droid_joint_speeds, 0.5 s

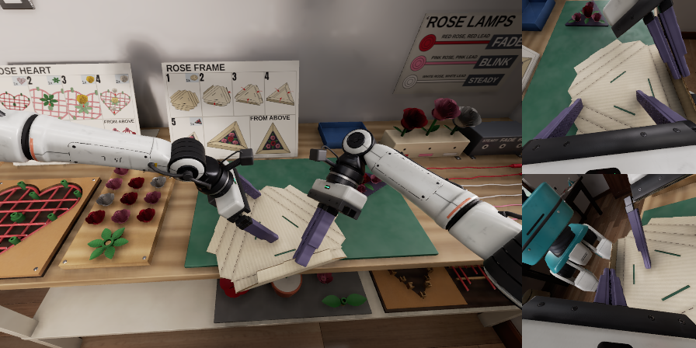R joints 65 10 -71 55 112 -108 -59, 382 -12 821, -73 32 -60, 68 40 -61, 2. L joints 92 46 -115 108 -99 34 5, 491 93 791, 27 -47 -84, -86 -50 0, 128. Torso joints 302. Base. Head 13 44. Camera 149 18 1274, 70 16 -70, 23 -97 0

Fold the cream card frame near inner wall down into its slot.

[-0.09, 0.25, 0.07, 0.48, -0.07, 0.22, 0.03, 0.98, 0.00, 0.00, 0.00, 0.00, 0.00, 0.00, 0.00, 0.00, 0.001, 0.000, 0.000, 0.000, 0.00, 0.00]
